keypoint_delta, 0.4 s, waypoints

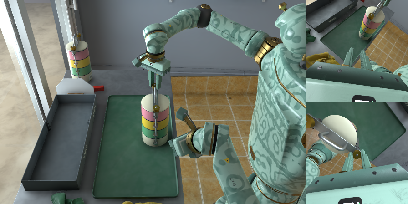R 11 666 912, 0 100 0, -79 0 61, 23. L 76 644 588, -35 71 62, 87 0 50, 22. Base. Camera 906, 0 64 77, 100 0 0

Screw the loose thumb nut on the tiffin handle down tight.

R501500500466499506532499493 L500500500 B500500500
